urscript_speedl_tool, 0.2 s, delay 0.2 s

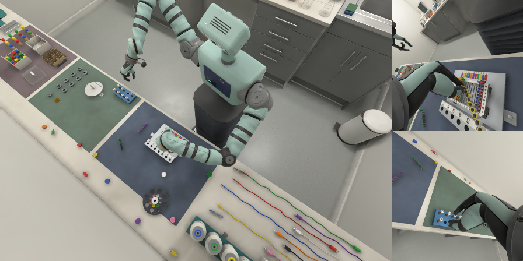R -398 819 669, 0 100 0, -89 0 -46, 8, tips 12 24 105, 13 53 105, 5 36 63. L -158 910 334, 1 100 -7, 27 -7 -96, 0, tips 13 -32 105, 14 -44 106, 6 -37 56. Base. Camera 1012, -2 92 38, 100 2 0

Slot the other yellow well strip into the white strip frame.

speedl(in_tool([0.000, 0.000, 0.000, 0.00, 0.00, 0.00]), a=5) # right
rq_move(230) # right
set_thumb([0.000, 0.000, 0.000]) # right
set_index([0.000, 0.000, 0.000]) # right
set_middle([0.000, 0.000, 0.000]) # right
speedl(in_tool([0.025, -0.039, 0.023, -0.05, -0.06, 0.71]), a=5) # left
rq_move(255) # left
set_thumb([0.000, 0.000, 0.000]) # left
set_index([0.000, 0.000, 0.000]) # left
set_middle([0.000, 0.000, 0.000]) # left
set_base([0.000, 0.000, 0.00])
